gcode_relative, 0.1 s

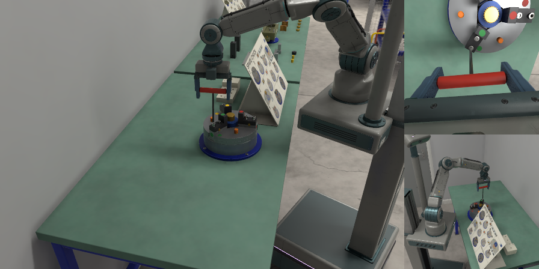R 371 480 1089, -1 2 -100, -87 -50 0, 95. Base. Camera -357 1366 1679, 56 -62 -55, -76 -65 -4

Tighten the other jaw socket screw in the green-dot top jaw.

G91 G1 X-0.2 Y-0.8 Z-0.1 A0.0 B-0.1 C12.0 S85.2
